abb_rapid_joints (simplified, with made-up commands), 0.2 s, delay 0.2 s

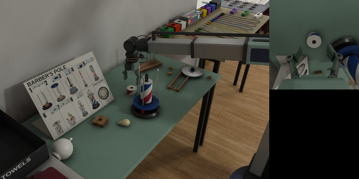R joints 79 82 206 206 0 -81 99, 210 -847 90, 0 0 -100, -3 100 0, 78. Torso joints 695. Base. Camera 1225 -81 893, -67 -49 -56, -59 80 0
MoveAbsJ [79.3,81.6,205.5,205.6,0.0,-81.4,99.1], v10, fine, tool0;
g_MoveTo 78.1;
Set_torso [695.4];
Set_base [0.0,0.0,0.0];

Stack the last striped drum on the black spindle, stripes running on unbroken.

MoveAbsJ [79.3,78.9,209.0,209.0,0.0,-78.8,99.6], v150, fine, tool0;
Set_base [-0.2,0.0,0.0];
